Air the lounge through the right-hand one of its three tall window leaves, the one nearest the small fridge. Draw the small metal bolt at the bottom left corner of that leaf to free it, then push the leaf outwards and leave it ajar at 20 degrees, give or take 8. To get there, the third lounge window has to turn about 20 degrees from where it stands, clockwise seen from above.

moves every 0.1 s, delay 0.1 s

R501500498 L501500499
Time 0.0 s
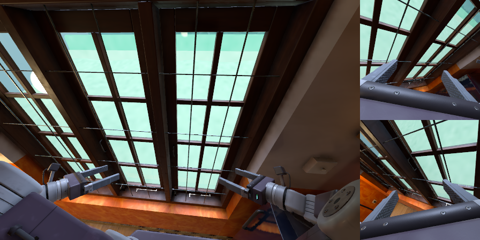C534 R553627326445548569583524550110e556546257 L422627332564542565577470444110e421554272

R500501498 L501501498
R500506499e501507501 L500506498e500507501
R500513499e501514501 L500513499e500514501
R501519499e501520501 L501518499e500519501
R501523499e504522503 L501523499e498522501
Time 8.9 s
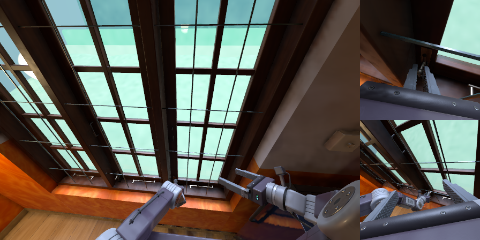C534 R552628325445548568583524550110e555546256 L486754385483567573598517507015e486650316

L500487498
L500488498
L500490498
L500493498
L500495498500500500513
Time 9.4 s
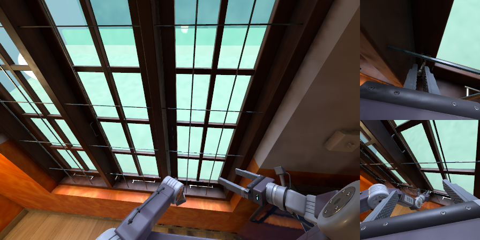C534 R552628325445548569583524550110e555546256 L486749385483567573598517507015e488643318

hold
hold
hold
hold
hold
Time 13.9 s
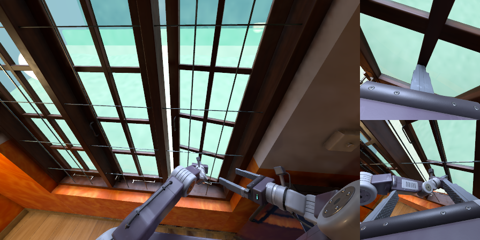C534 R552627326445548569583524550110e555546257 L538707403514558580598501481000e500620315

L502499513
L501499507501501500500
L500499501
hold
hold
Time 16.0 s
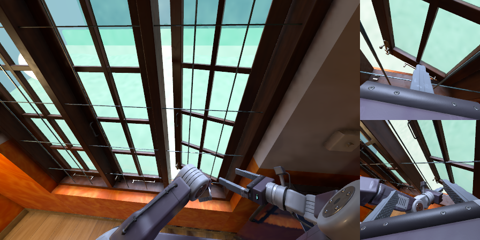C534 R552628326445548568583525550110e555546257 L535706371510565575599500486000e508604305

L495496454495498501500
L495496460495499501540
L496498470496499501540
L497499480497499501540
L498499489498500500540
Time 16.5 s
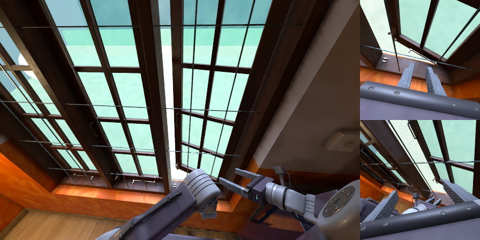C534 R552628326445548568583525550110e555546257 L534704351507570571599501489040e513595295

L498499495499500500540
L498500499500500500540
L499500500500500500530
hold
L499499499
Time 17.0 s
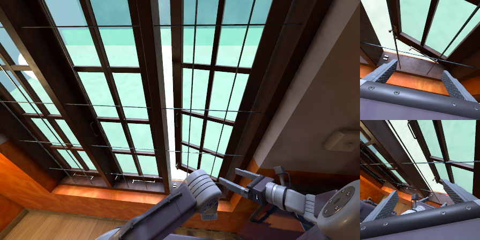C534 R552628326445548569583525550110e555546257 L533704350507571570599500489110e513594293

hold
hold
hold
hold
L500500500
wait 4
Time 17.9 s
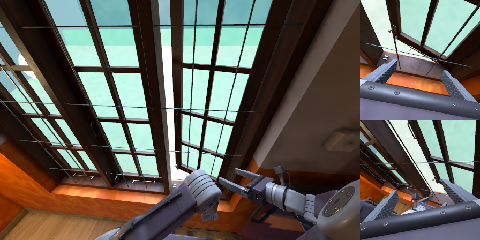C534 R552628326445548569583525550110e555546257 L533704350507571570599501489110e513594293

hold
hold
hold
hold
hold
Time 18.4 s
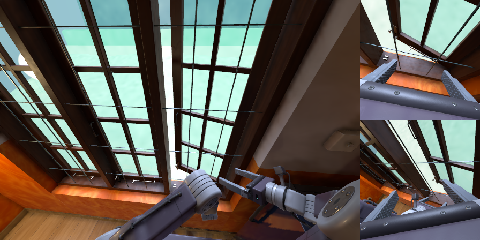C534 R552628326445548569583524550110e555546257 L533704350507571570599501489110e513594293

done
